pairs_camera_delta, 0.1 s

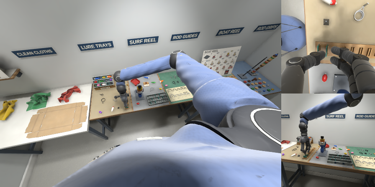R -156 98 981, 1 56 83, -20 -81 55, 12, tips 0 -18 176, 15 17 178, -15 17 178. Head -15 56. Camera 937, 0 -55 -83

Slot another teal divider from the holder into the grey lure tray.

position x=+1 y=+9 z=+10 rotation rx=-0.1 ry=+0.3 rz=+0.4 thumb thumb_x=+0 thumb_y=+1 thumb_z=+0 index index_x=+0 index_y=-1 index_z=+0 middle middle_x=+0 middle_y=-1 middle_z=+0 | head pan=+0.1 tilt=+0.0
